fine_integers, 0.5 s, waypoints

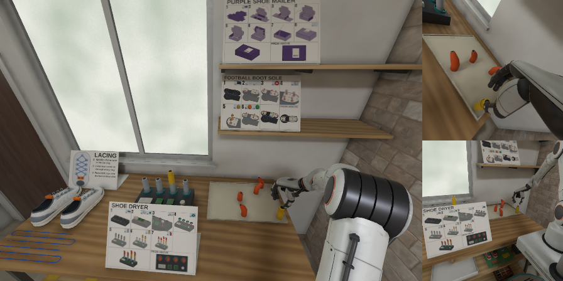R 679 -184 145, 0 0 -100, 89 45 0, 45, tips 21 33 177, 33 100 178, 9 100 178, -14 57 94, -30 55 84. Base. Camera 33 162 854, 89 7 -46, 8 -100 0
67928,-18390,14542,-16459,-26742,-15,4506,2080,3334,17668,3326,9972,17798,933,9966,17835,-1431,5703,9374,-3035,5529,8430,0,0,0

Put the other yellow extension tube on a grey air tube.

67642,-20420,13051,-16489,-26749,105,4464,2090,3341,17670,3324,9976,17796,930,9970,17831,-1440,5706,9388,-2995,5533,8377,5,20,-2
